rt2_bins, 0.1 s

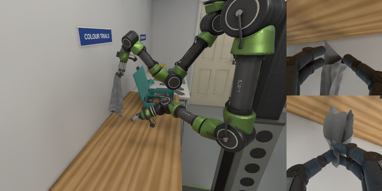R 622 -157 1257, 29 5 -96, -43 90 -8, 0, tips 0 -5 141, 12 8 144, -12 7 144. L 491 -39 1012, 68 -46 -57, 57 82 0, 29, tips 0 24 145, 12 -23 147, -12 -23 146. Base. Camera 283 736 1494, 19 -90 -38, -98 -20 0

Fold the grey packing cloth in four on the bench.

0 128 123 128 131 125 120 255 128 128 128 128 128 128 128 128 128 128 122 127 128 130 131 195 128 128 128 128 128 128 128 128 128 128 128 128
